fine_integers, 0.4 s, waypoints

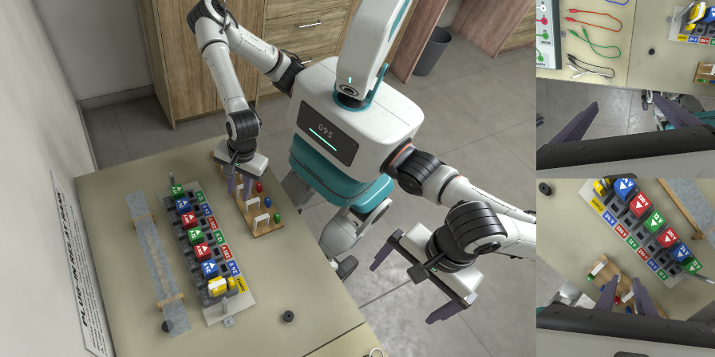R 377 -73 131, 1 0 -100, 37 -93 0, 35. L 335 390 278, 0 0 -100, 0 -100 0, 128. Base. Camera 753 350 952, -46 -40 -80, -74 67 10
37709,-7277,13134,30830,5959,168,3494,33518,39036,27829,31405,17,-15,12800,0,0,0

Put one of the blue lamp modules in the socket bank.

29067,-4513,8354,31226,-3396,-44,3441,33474,39039,27776,31405,20,7,12800,-1,0,-2
